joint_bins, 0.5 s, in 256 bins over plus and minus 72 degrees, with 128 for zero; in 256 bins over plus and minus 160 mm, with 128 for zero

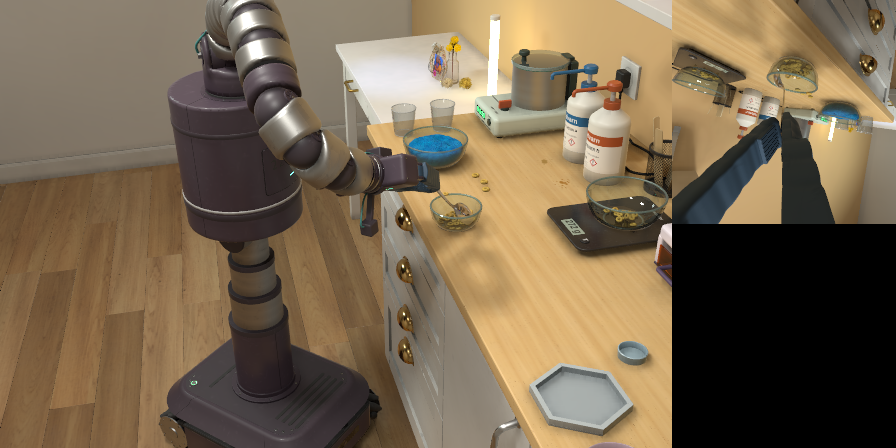R joints 43 24 -2 12 52 34 -156, 594 -117 135, 14 88 -45, -93 -4 -38, 3. Torso joints 273. Camera 1255 -1300 831, -52 69 -50, 82 57 -5

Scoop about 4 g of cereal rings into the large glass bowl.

127 130 139 136 138 125 145 0 128
